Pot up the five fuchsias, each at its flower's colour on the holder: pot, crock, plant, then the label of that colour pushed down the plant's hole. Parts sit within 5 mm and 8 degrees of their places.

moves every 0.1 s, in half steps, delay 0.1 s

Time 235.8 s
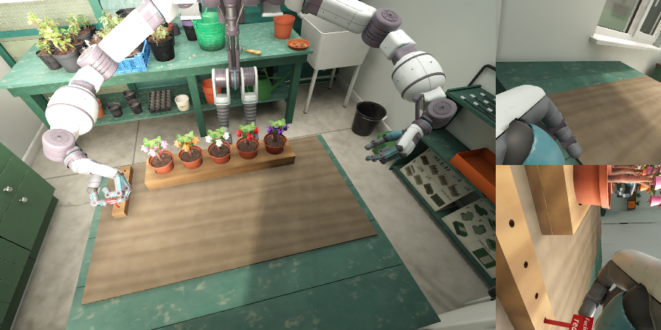C550 R386664343519561423598496522013t524534634i526582636m509554593e339612486 L615654393426564520527501596021t521471654i522413655m509446593e640590511

Rt501502497i501493496m500499496
Rt500507497i501493497
Rm500500496
Rt500507498i501492498m500500496
Rm500500496
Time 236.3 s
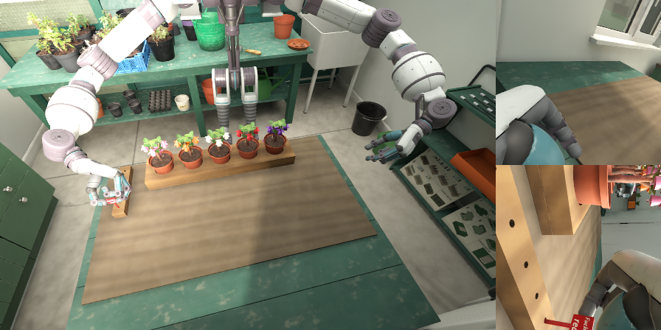C550 R386664343519561423598496522012t525535632i526580635m509554588e339612486 L615654393426564520527501596021t521471654i522413655m509446593e640590511

Rm500500496
Rm500500496
R500498500
R500484500m500500496
R498466498e488480499
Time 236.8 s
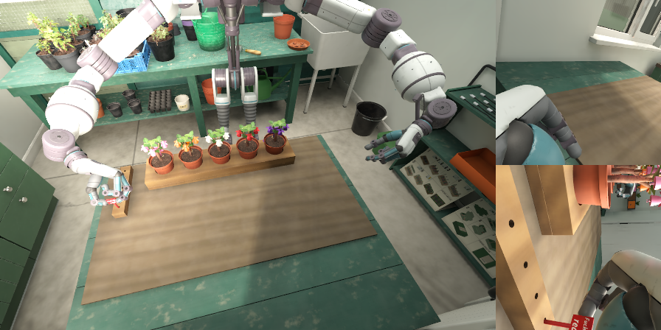C550 R386663343519561423598496522012t525535633i526580635m509554582e339612486 L615654393426564520527501596021t521471654i522413655m509446593e640590511

R498446498e484470499
R498432498m500502498e484468499
R498410498e482462499
R500394498e480456499
R498384500e480452499
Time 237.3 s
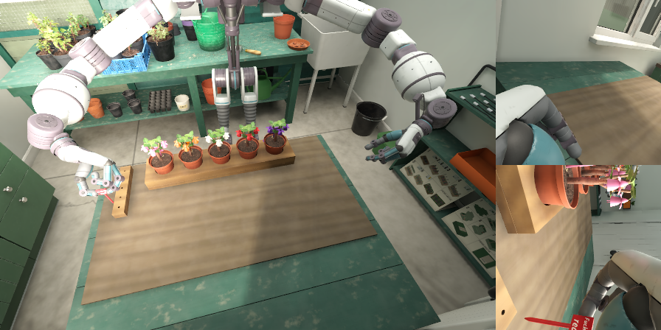C550 R386643343519561423598496521013t525535633i526580635m509556579e334603486 L615654393426564520527501596021t521471654i522413655m509446593e640590511

R504384502e482454499
R523392516e479458507
R546408529498500500500e479464515
R567424545e476470524
R584442556498498498500e478476525
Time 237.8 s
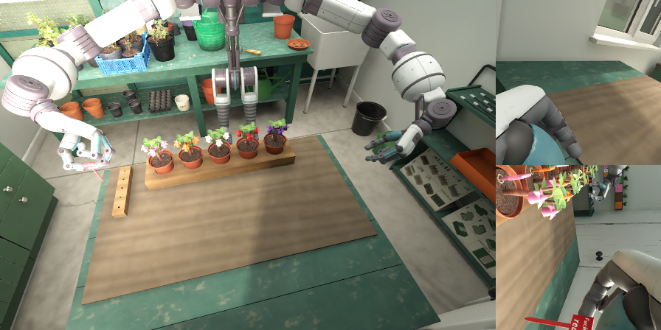C550 R394616348518560422598497521013t525535633i526580635m509556579e328592489 L615653393426564520527501596021t521471654i522413655m509446593e640590511

R594466563e480482523
R596472563498498498500
R598478563
R598488565498498500500
R598492567
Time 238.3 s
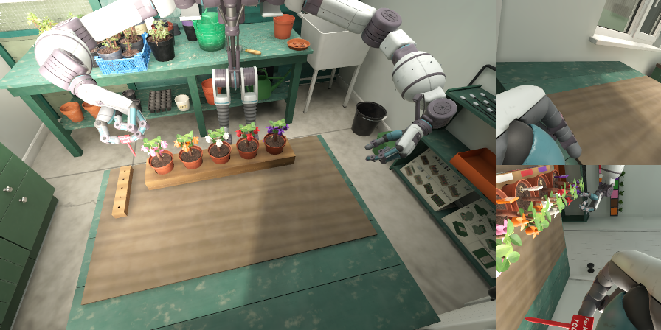C550 R419610365519559422598497521013t525535633i526580635m509556579e324588493 L615654393426564520527501596021t521471654i522413655m509446593e640590511

R600492567e498490500
R600494565498498498500
R600496565
R600502565
R600502565
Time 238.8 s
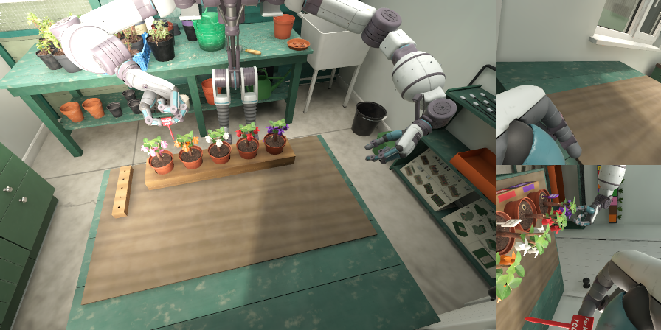C550 R445608382520558421598497522013t525535633i526580635m509556579e326588491 L615654393426564520527501596021t521471654i522413655m509446593e640590511

R598504565498500500500
R598504567
R598506567498498500500
R600508567
R600514565
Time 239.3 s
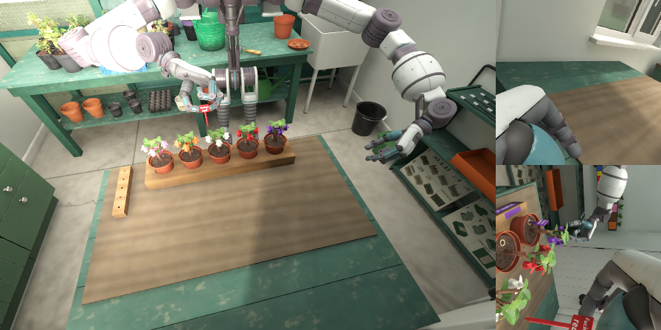C550 R468609398520557420597497522013t525535633i526580635m509556579e332595484 L615654393426564520527501596021t521471654i522413655m509446593e640590511

R598520565
R596526563498500498500
R590536560
R571560549
R548580531e538562505
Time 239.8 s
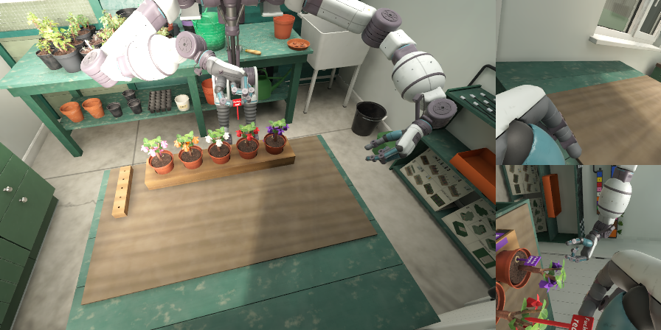C550 R495618415520556420597497522013t525535633i526580635m509556579e352616473 L615654393426564520527501596021t521471654i522413655m509446593e640590511

R526596506e519552519
R511596485498500502500e508542525
R506570472e505524516
R504540472e506510506
R503518484
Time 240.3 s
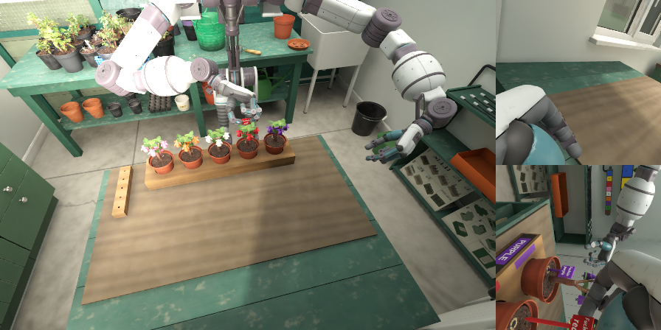C550 R499637412520555419598498522013t525535633i526580635m509556579e355624477 L615653393426565520527501596021t521471654i522413655m509446593e640590511

hold
R500500500
hold
R498500498
R497502492502498498500
R497504488504498498500
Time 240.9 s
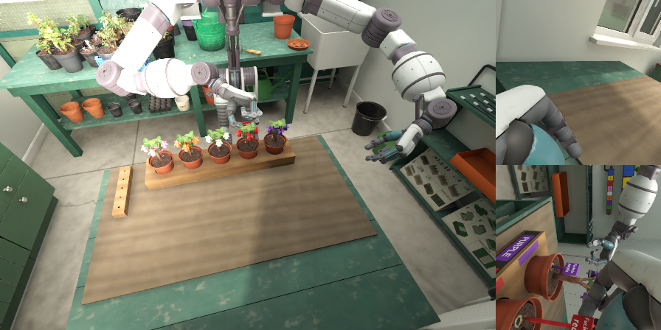C550 R499639411520555419597498522013t525535633i526580635m509556579e356625477 L615654393426564520527501596021t521471654i522413655m509446593e640590511

R497506490
R500508496
R500510500
R500510502
R500510500
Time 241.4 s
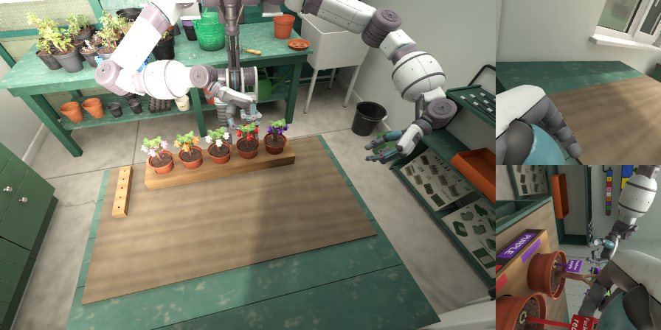C550 R499640409521557420597497523013t525535633i526580635m509556579e355624477 L615654393426564520527501596021t521471654i522413655m509446593e640590511

R500508498
hold
hold
hold
R500508498
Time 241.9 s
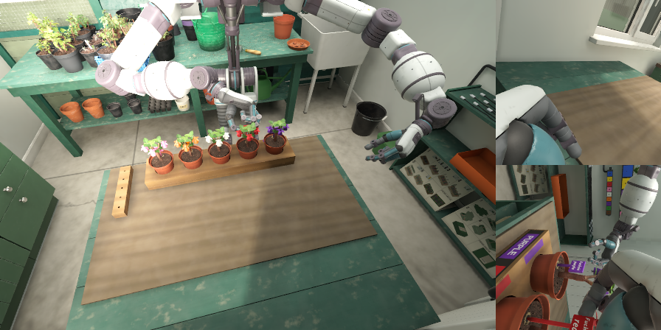C550 R499642410521557420597497523013t524535633i526580635m509556579e355625477 L615654393426564520527501596021t521471654i522413655m509446593e640590511

R500514498
R500520498
R500526498
R500528496
R502526498
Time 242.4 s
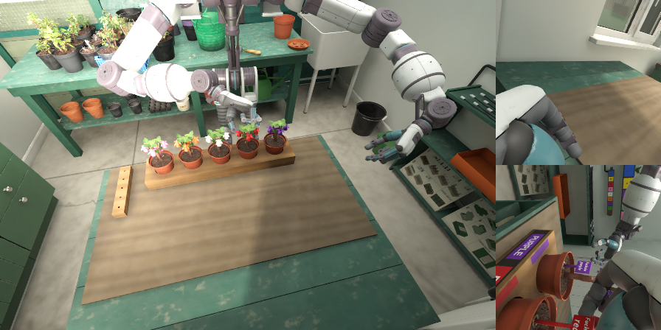C550 R499646409521557420597497523013t524535633i526580635m509556579e355626479 L615654393426564520527501596021t521471654i522413655m509446593e640590511

R502522498
R500520500
R500518500
R500516498
hold
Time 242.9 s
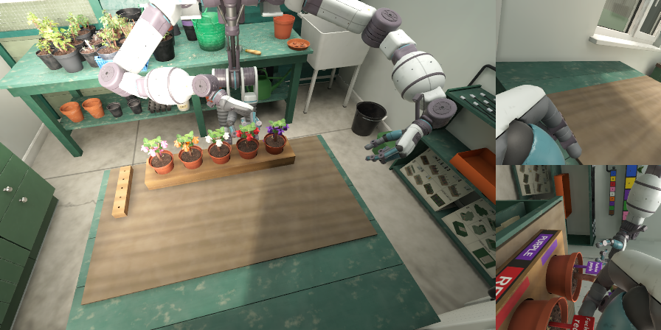C550 R499650409521557420597497523013t524535633i526580635m509556579e356628480 L615654393426564520527501596021t521471654i522413655m509446593e640590511

hold
hold
R500500500
hold
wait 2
R500500500
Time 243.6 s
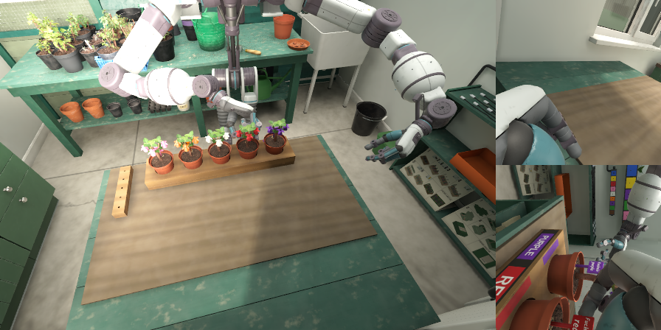C550 R499650409521557420597497523013t524535633i526580635m509556579e356628480 L615654393426564520527501596021t521471654i522413655m509446593e640590511

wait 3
Rt501504499i501494498
Rt500501500i500498500
Rt500499500i500501500
hold
Rt500499499i500500499
Rt500499500i500500499
Rt500496501i499503500
Rt500492502i499507499m500499505
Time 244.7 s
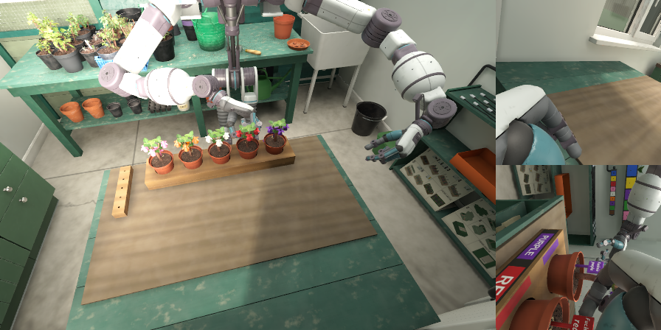C550 R499650409521557420597497523016t524533633i526582635m509556579e356628480 L615654393426564520527501596021t521471654i522413655m509446593e640590511

Rt500494500i499507499m500498509
Rt501498500i500504500m500498509
R500500502t501502499m500500508
R497498514i500499501m500501506
R492492530i500499500
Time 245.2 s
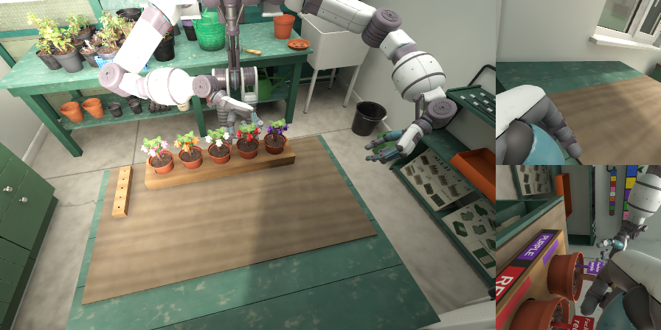C550 R499650410521557420597497523023t524528633i525588636m509554591e355628480 L615654393426564520527501596021t521471654i522413655m509446593e640590511

R489480545m500500502
R488464555
R488440551
R491428543
R494440528
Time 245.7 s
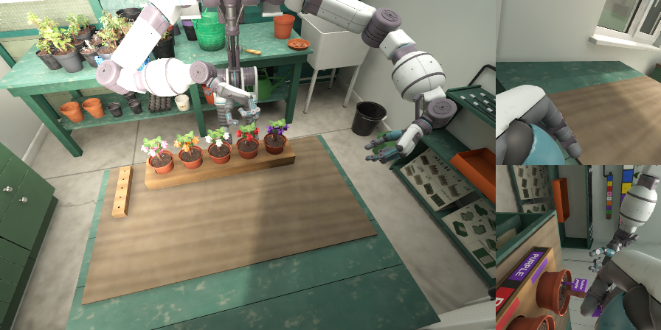C550 R496640421521556420597496523022t525529633i525588635m509554593e352627483 L615654393426564520527501596021t521471654i522413655m509446593e640590511

R497464516
R500482504
hold
hold
hold
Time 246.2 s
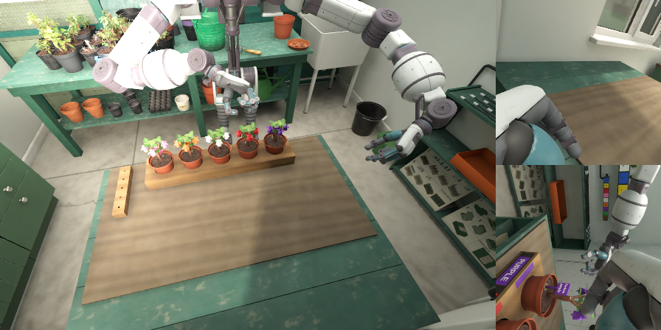C550 R495633424521557420597497523022t525529633i525588635m509554593e351624481 L615654393426564520527501596021t521471654i522413655m509446593e640590511

hold
hold
hold
hold
hold
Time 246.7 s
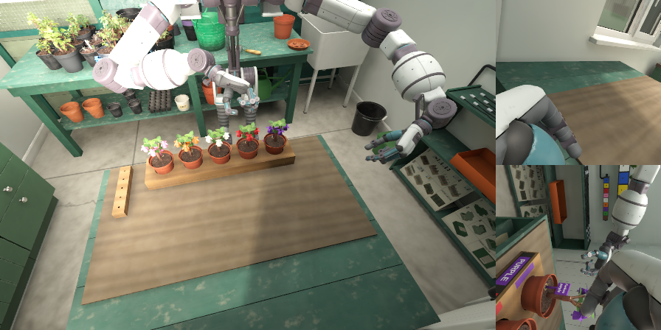C550 R495633424521557420597497523022t525529633i525588635m509554593e351624481 L615654393426564520527501596021t521471654i522413655m509446593e640590511

hold
hold
hold
hold
hold
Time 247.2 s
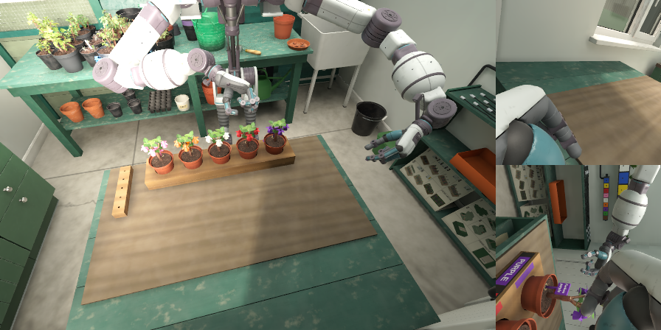C550 R495633424521557420597497523022t525529633i525588635m509554593e351624481 L615654393426564520527501596021t521471654i522413655m509446593e640590511

done
